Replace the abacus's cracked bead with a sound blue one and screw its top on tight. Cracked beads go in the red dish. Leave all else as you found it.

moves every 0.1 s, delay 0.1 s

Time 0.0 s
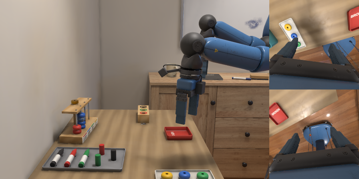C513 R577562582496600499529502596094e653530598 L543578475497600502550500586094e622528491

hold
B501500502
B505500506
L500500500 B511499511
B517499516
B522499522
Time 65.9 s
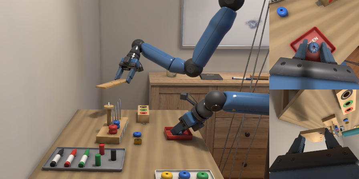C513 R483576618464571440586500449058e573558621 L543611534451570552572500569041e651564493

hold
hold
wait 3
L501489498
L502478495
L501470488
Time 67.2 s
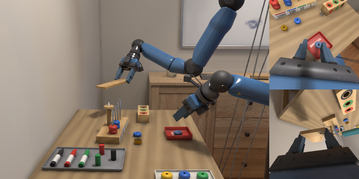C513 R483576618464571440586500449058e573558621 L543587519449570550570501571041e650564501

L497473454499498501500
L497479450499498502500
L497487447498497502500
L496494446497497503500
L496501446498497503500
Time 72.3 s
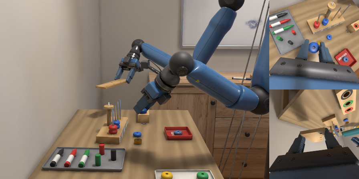C513 R483576618464571440586500449058e573558621 L502576500448574542563500578033e604566492

L471500545
L471500544500501500500
L471500544
L472500543501501501500
L476501538500502501500
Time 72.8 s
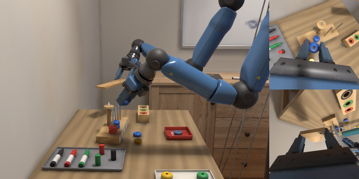C513 R483576618464571440586500449058e573558621 L486576525449574544565500576033e591562497

L481502530
L488506518500500500500
L494509509
L498507502
hold
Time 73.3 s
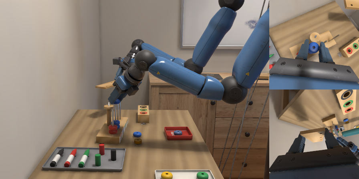C513 R483576618464571440586500449058e573558621 L480579534449574544565500576033e586560501

hold
hold
L500504500
L500510500
L500517500
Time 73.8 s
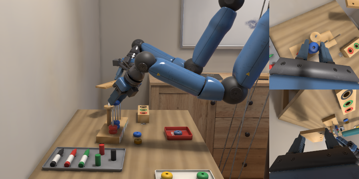C513 R483576618464571440586500449058e573558621 L480582534449574544565500576033e586560501

L500523500
L500527500
L500527500
L500521500
L501513499500500500510
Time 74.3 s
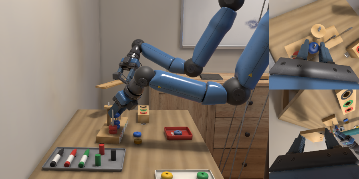C513 R483576618464571440586500449058e573558621 L480595535449574544566500576033e588561500

L501506499500500500508
hold
hold
hold
hold
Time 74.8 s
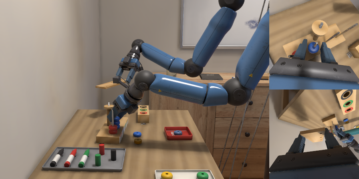C513 R483576618464571440586500449058e573558621 L480597534449574544566500576041e589561500

hold
hold
L506491495
L512484491
L517483489
L521486489
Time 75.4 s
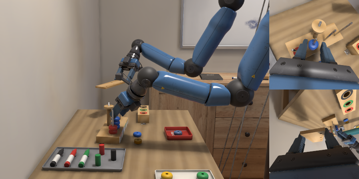C513 R483576618464571440586500449058e573558621 L484591531449574544565500576041e593563499

L529496492501500501500
L536508494
L538523495501501501500
L534532495501501501500
L525531496501500501500
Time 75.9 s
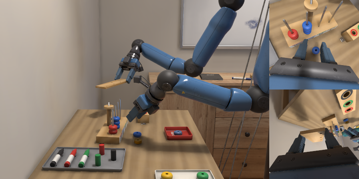C513 R483576618464571440586500449058e573558621 L503599528448572545566500575041e612567497

L516524498501500501500
L507513500
L502504500
hold
hold
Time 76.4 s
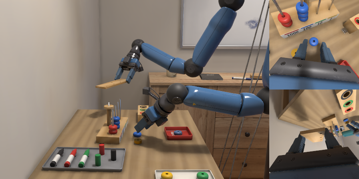C513 R483576618464571440586500449058e573558621 L507605527447572546566500575041e617568497

L497504503
L493509507
L491511509
L491511508
L493510507
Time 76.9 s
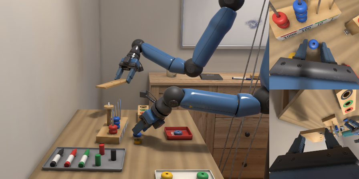C513 R483576618464571440586500449058e573558621 L503610531448572546566500575041e614567497

L495508505
L497504503
hold
hold
L500499499500500500487
hold
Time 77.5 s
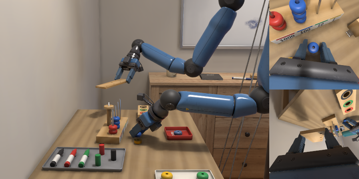C513 R483576618464571440586500449058e573558621 L502612532448572546566500575041e612567498

hold
L501500500
L501498500
L500490500500500500492
L499478500
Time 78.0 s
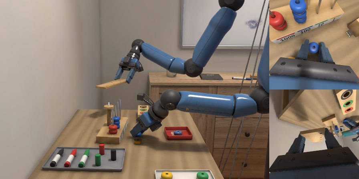C513 R483576618464571440586500449058e573558621 L502610532448572546566500575033e612567498

L495464501
L490454502
L485450502
L480452503
L473458504
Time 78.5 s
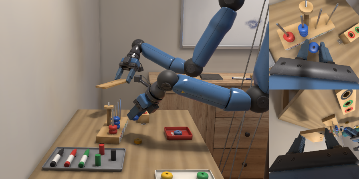C513 R483576618464571440586500449058e573558621 L497589532447572546566500575033e603566499

L469466504500499500500
L470479504
L474491504
L483502502
L492509500
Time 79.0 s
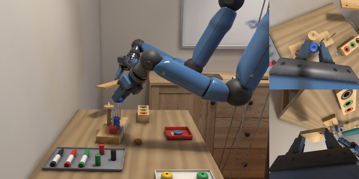C513 R483576618464571440586500449058e573558621 L481577535447572546565500576033e587560500

L498507500
L500502500
hold
hold
L500505499
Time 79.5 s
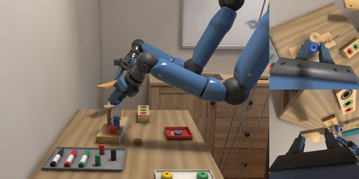C513 R483576618464571440586500449058e573558621 L480579535447572545565500576033e587560500

L500512499
L500521499
L501527500
L501524500
L501517500500500500510
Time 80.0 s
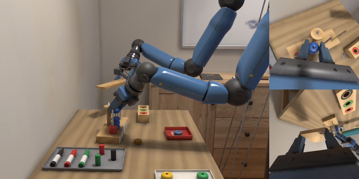C513 R483576618464571440586500449058e573558621 L480590534447572546565500576033e589561500

L500508500500500500508
hold
hold
hold
hold
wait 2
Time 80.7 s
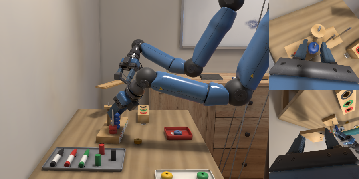C513 R483576618464571440586500449058e573558621 L480592534447572546565500576041e590561500

R500500490499498500500 L506492495
R498500478499496500500 L511484490
R497499464500493500500 L513477489499502498500
R497499453500490501500 L512472491497505497505
R496500448500489501500 L508466494494508495500
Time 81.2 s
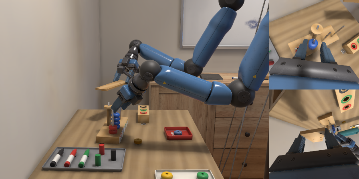C513 R482576600472571435592500460058e571559616 L486581530452575546569501572043e591562499

R496500447500489500500 L506463497492511493500
R496500448500489500500 L507467495491512494500
R496500448499488500500 L511475490491512496500
R497500447499488500500 L519485482490511501500
R497499449500489500500 L524494476490511505500
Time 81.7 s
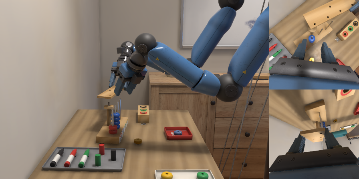C513 R480577571487571431598500481058e565556607 L492568524464584540583509556046e582558498

R497500457500491500500 L525502475490512505500
R498501467500493500500 L522508478490511503500
R499507480500496500500 L516519485490511498500
R499510491499498501500 L510528491490511494500
R499508498 L506533495489510492500
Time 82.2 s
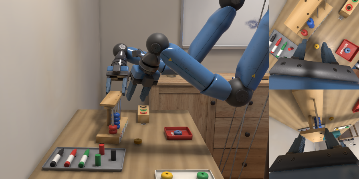C513 R479579558493571430600500491058e561554602 L502576515472591532592516536046e588561497

R500502500500500500500 L504535498488509491500
L503536498488509491500
L503536497487510491500
L503535496487510492500
L502533497487509493500
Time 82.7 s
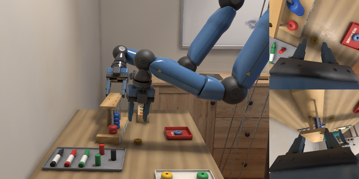C513 R479580558494571430600500491058e561554602 L503596513493599513599505516046e584559500

L502529498489508495500
L502521498491506496500
L501511499495503498500
hold
hold
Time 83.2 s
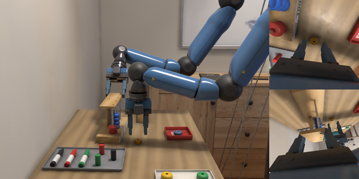C513 R479580558494571430600500491058e561554602 L504605513500600500600500506046e582558502

hold
R499503500499500500500 L500505499
R499507499 L500511499
R499509499 L501514499
R500509500 L501515499
R501508500 L500513499
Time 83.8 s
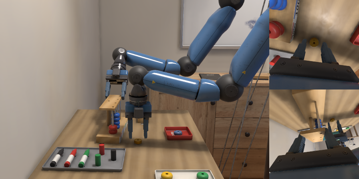C513 R479584557494571430600500491058e562554602 L504611512500600500600500506046e583558502

R501507500 L500509500
L500505500
hold
hold
L500499500500500500469
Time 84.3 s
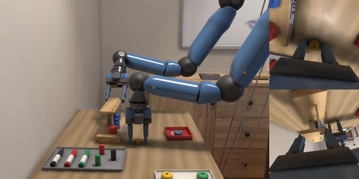C513 R479586557493571430600500490058e562554602 L504614512500600500600500506046e583558502

hold
hold
hold
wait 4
L500498500
L500489501500500501500
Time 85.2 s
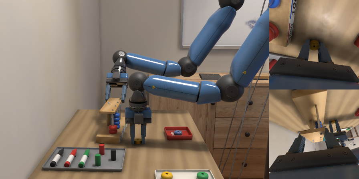C513 R479586557493571430600500490058e562555602 L504614512500600500600500506028e583558502

L499478501500500502500
L496465503501500507500
L493454505503500512500
L491449507503500515500
L489449508502500515500
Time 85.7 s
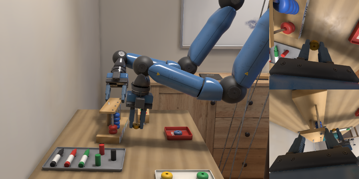C513 R479586557493571430600500490058e562555602 L501593514483599503598517507028e586560502

L486455512502500511500
L482464517501500506500
L476476524500500499500
L471486529499500493500
L470494531498500489500
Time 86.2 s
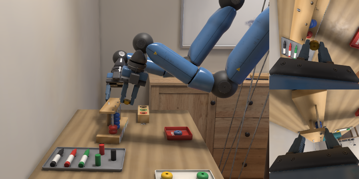C513 R479586557493571430600500490058e562555602 L489577525478597504597522507028e573552507

L470498532498500488500
L472499530498500488500
L476500527498500489500
L483503519499500493500
L491507510500500497500
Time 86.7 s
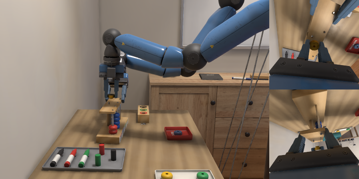C513 R479586557493571430600500491058e562555602 L475577540499600500600501506028e552529517

L497507504500500499500
hold
hold
L500503499
L500506498
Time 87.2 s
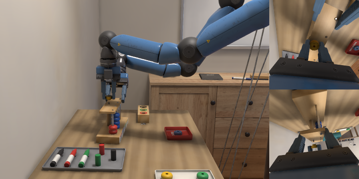C513 R479586557493571430600500490058e562555602 L474579541500600500600500506028e551527518

L500506499
L500505500
L500505500
L500504500500504500500
L500503499500522500500
